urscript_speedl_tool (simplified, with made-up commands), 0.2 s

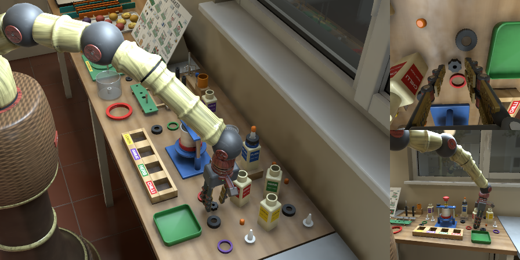R 75 1105 986, -8 98 17, -91 0 -41, 40. Base. Camera 2001, 1 64 77, 100 -1 0

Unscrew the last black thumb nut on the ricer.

speedl(in_tool([-0.046, 0.001, -0.198, 0.01, 0.00, 0.07]), a=5)
rq_move(185)
set_base([0.000, 0.000, 0.00])
